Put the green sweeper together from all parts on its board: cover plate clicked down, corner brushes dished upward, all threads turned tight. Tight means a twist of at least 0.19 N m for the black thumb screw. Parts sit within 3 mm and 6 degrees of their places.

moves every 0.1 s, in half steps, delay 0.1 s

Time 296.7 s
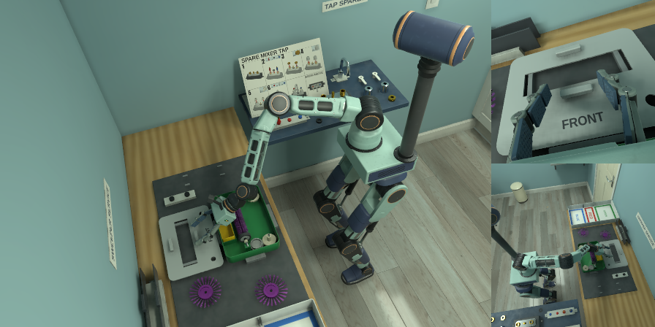C548 R418860476424560476470500595082e505764555

hold
R500502500
R500500500500500500466
hold
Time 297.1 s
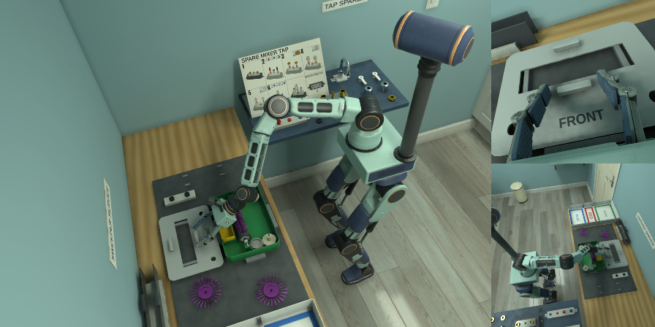C548 R418863476424560475470500595082e504767555

hold
hold
hold
hold
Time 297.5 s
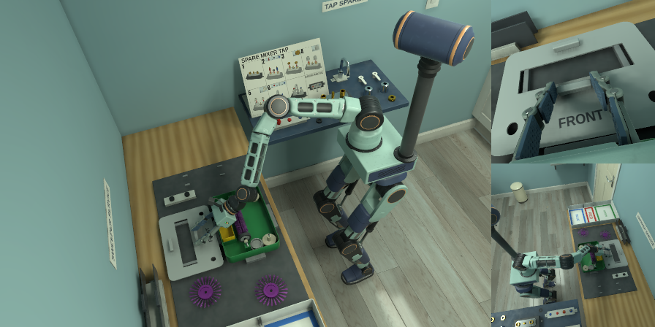C548 R418863476424560475470500595060e504767555

hold
hold
hold
hold
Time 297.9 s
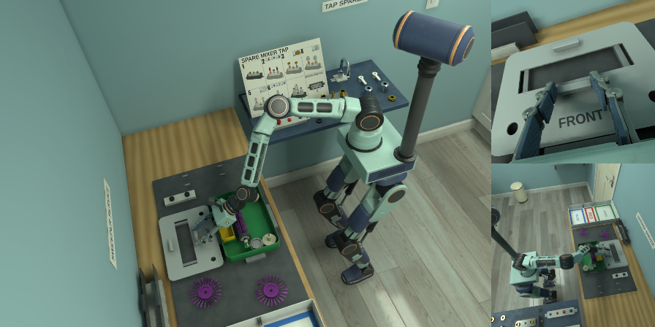C548 R418863476424560475470500595059e504767555

R500482500
R502460500
R502434502
R508420504
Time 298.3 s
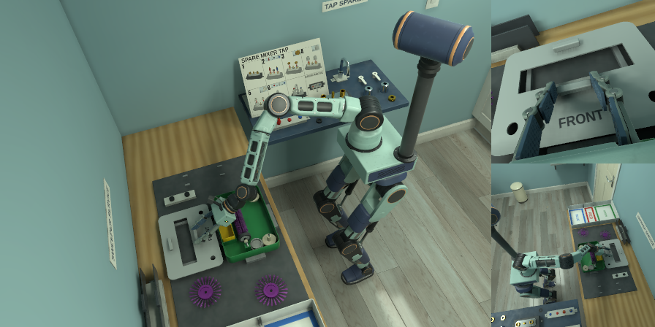C548 R418859476424561475469501595059e505763555

R527422509
R551436515
R573460522
R590480527
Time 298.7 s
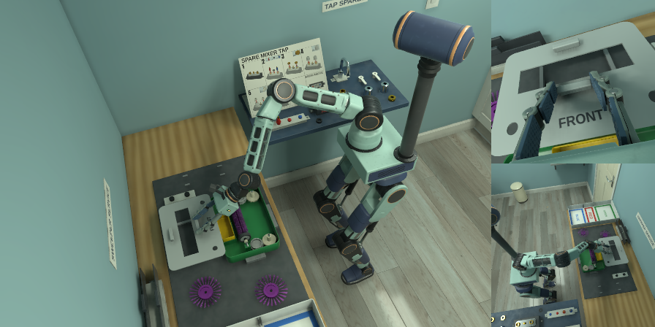C548 R424843478424561475469500595059e510749559

R596494529500500502500
R596498529
R594498529
R594500529
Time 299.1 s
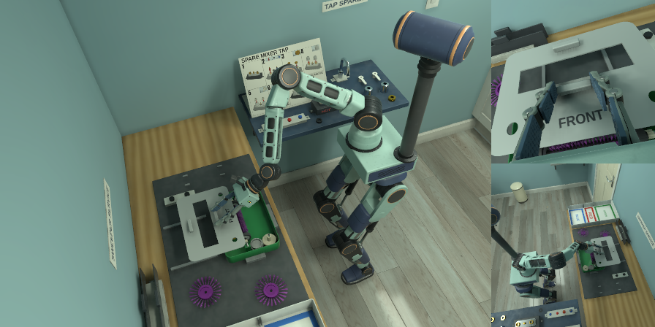C548 R444840484424560475469500595059e515740566

R596500529
R590504525
R571516522
R553526515
